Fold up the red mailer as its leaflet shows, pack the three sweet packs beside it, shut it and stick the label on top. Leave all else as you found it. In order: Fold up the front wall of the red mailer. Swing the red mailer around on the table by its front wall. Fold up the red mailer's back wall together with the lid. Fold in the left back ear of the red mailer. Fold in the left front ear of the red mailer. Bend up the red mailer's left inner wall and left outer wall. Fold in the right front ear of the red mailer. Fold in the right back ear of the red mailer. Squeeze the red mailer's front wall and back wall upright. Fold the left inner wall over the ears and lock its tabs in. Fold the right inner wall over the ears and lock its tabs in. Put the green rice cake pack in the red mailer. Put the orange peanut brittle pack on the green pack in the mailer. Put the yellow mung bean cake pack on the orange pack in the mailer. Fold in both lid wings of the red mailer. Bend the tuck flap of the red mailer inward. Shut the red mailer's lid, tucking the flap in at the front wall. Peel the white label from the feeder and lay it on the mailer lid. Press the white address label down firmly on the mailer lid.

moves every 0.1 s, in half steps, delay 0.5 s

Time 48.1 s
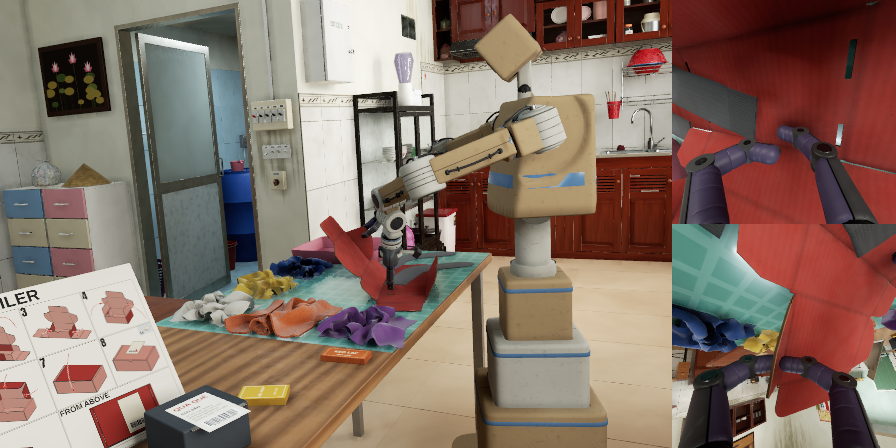C509 R512591718431563465529480407000t500486631i500502630e594531788 L533619675498592539480538410000t500500645i500488608e551534599

L427462429511502511500t500482494
R503498499502502501500 L421468422513502511500t500482494
L420474424513502511500t500486495e508480447
L422492431511500511500
Rt500508495i500490493 L434516444510500508500
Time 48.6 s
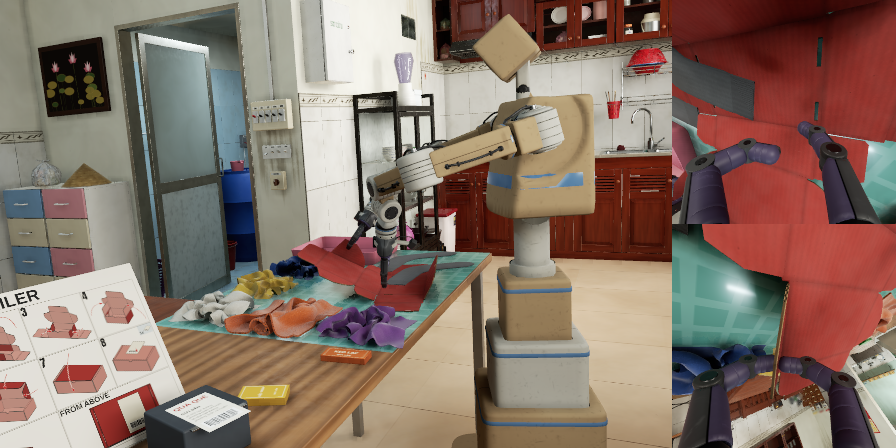C509 R501601720441571462510460409000t500486631i500501629e586532779 L527609667497591541479539410021t500526654i500488608e549529592

L460546470
L483564495503500503500
L498560523506500500500
L504544538511502498500
L509522553516504498500
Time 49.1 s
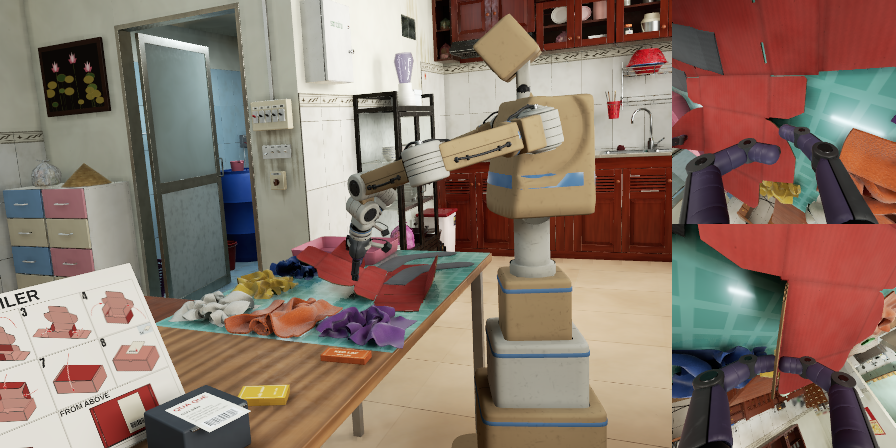C509 R501601720441572463509460409000t500486630i500501629e585532778 L504605648489585551474547416000t500501646i500488608e551525577

L512506563520504497500
L513500565523504496500
L511498556519504496500
L508498533511502498500
hold
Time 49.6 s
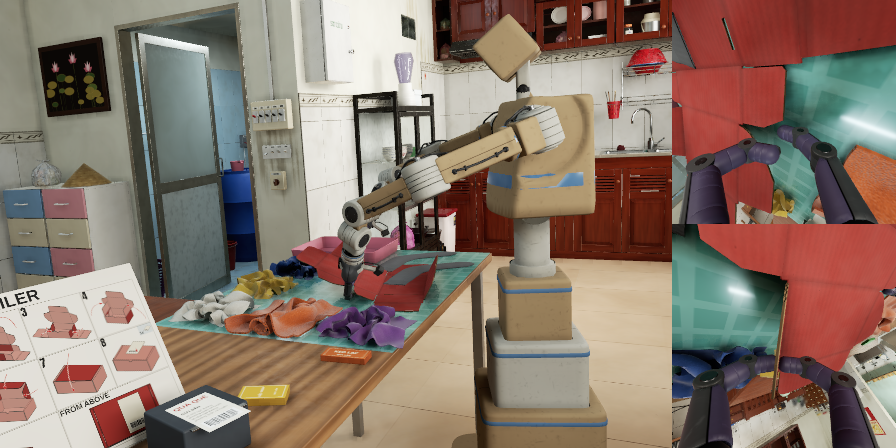C509 R501601720441572463509460409000t500486630i500501629e585532778 L502618652490582557473553419000t500500646i500488608e551533584

hold
hold
hold
R501496498
R498498499 L505496498
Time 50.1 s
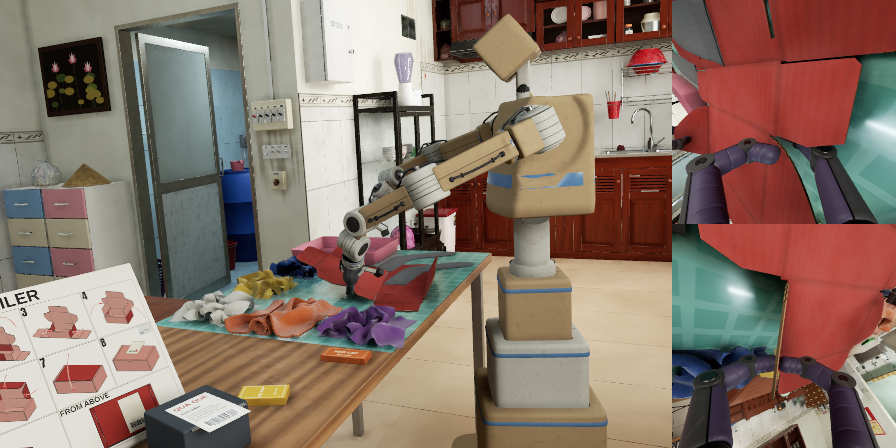C509 R501601720441572463509460409000t500486630i500501629e585532778 L504619666495573568473565429000t500500646i500488608e553539594

hold
Ri500490494
hold
hold
Rt500507496i500491495
Rt500499504i500500505
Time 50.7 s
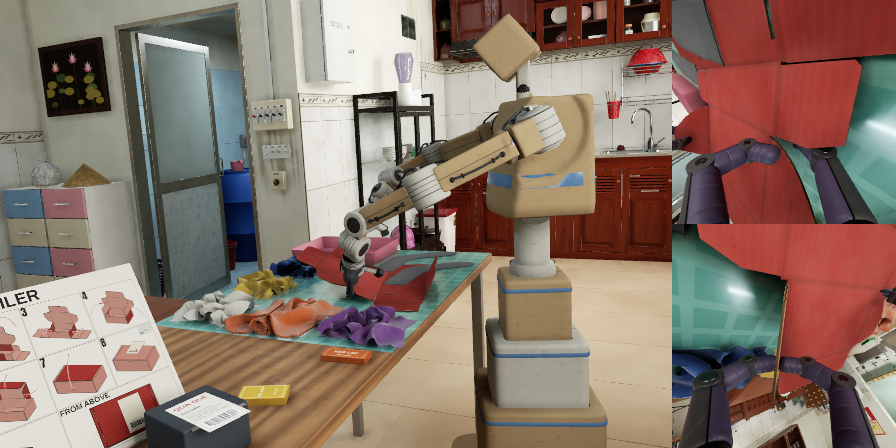C509 R501601720441572463509460409000t500486630i500501629e585532778 L504619665495573568473565429000t500500646i500488608e553539593

Rt500480515i500526519
Rt500456517i500550520
Rt500446510i500561513
Rt500463502i500546502
R503496499i500527497
Rt500492498i500516496
Rt500495499
Rt500498500i500505498
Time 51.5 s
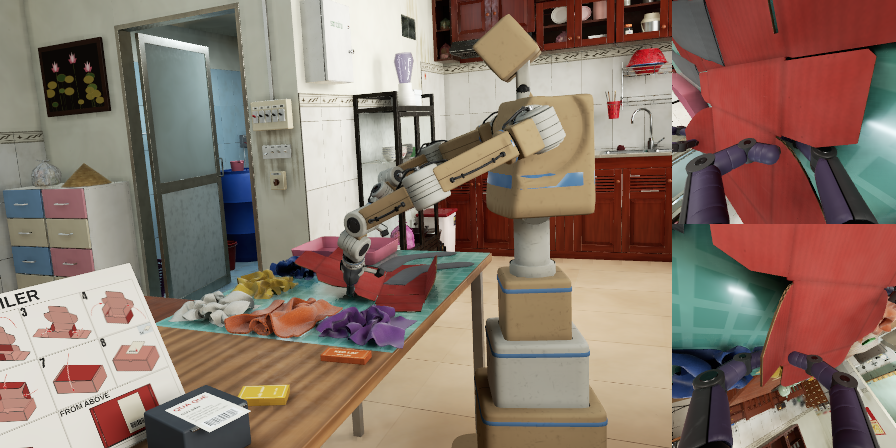C509 R501601720441572463509460409038t500467645i500522646e585532778 L504619665495573568473565429000t500500646i500488608e553539593

R513484505t500499500
R530464516t500499500
R554450517503492499500
R572450507508482497500
R586464484517466496500
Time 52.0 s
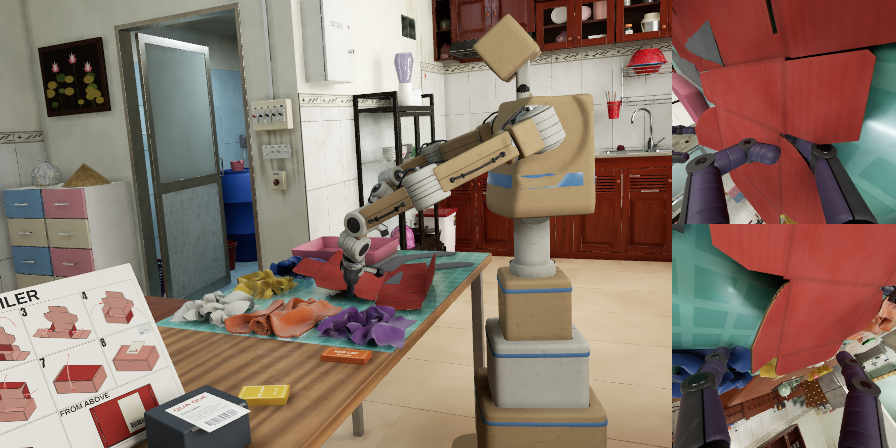C509 R501601720441572463509460409126t500426646i500573647e585532778 L504619665495573568473565429000t500500646i500488608e553539593

R599480461524450494500
R604492448527444491500e483462493
R608494443530442490500
R609494442531440491500
R608494443531440491500
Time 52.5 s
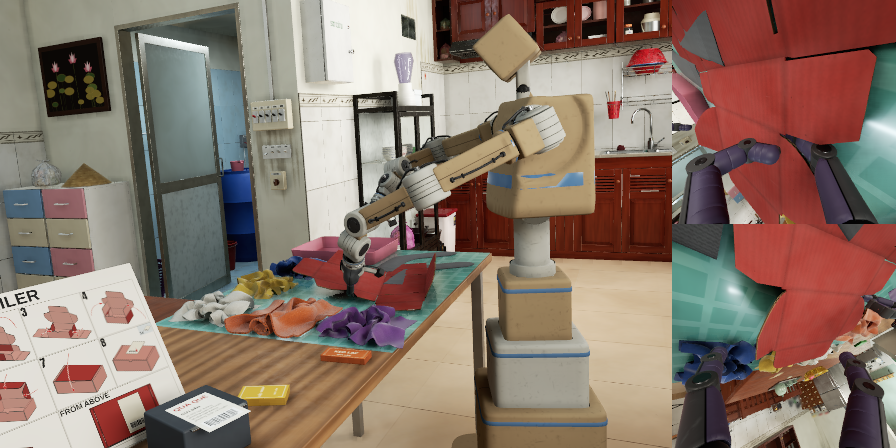C509 R511593723443573462514463408126t500425646i500574646e591527786 L504619665495573568473565429000t500500646i500488608e553539593

R609494442531438491500
R609494442530440490500
R604508444527440491500e445476414
R594532446524440492500e449492405
R569556454517448494500e463524419
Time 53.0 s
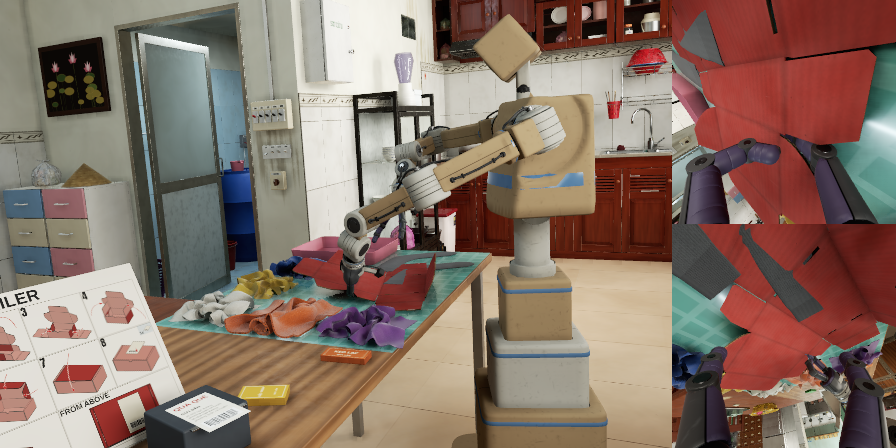C509 R541590709470587460560484421126t500425646i500574646e585516782 L504619665495573568473565429000t500500646i500488608e553539593

R543578467510462495500e481554445
R521584478503472497500e493558467
R512578485499478497500e502556479
R507560492498486499500
R505542498
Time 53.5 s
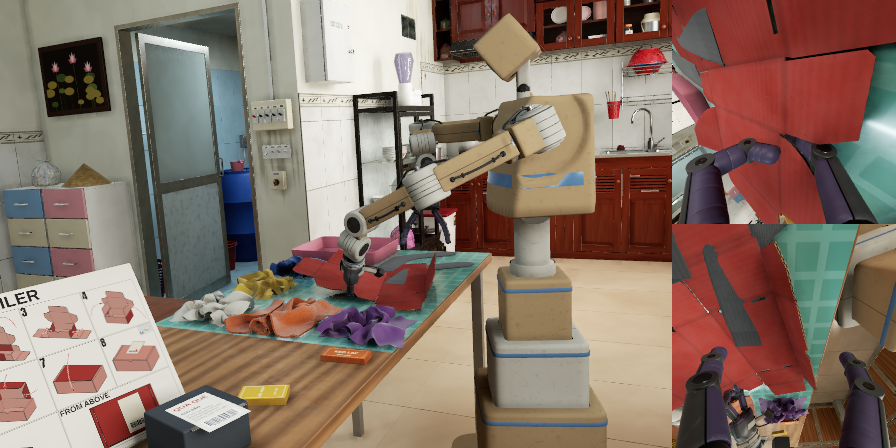C509 R567595694494596473592495461126t500425646i500574646e572514762 L504619665495573568473565429000t500500646i500488608e553539594

R503532499
R502530501
R502522501
Rt500502500
hold
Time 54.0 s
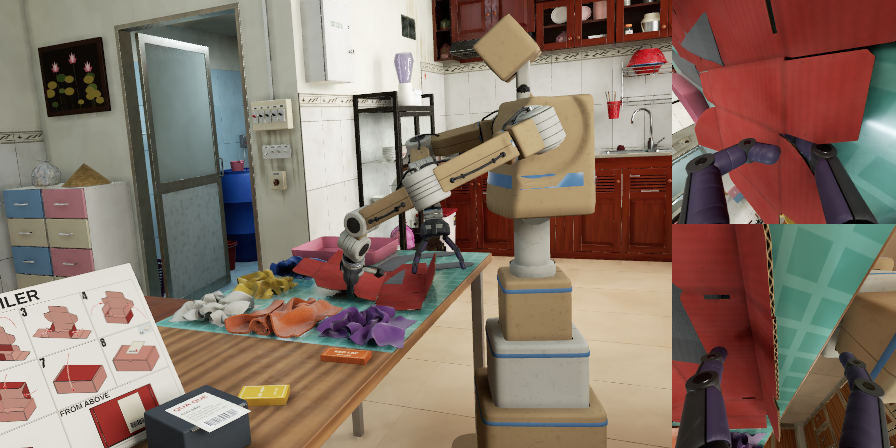C509 R571613690503597475598493481126t500425646i500574646e572525757 L504619665495573568473565429000t500500646i500488608e553539593

hold
Rt500503501
Rt500504502 L503494499502500501500
L505482498508502501500
L508468497516504502500
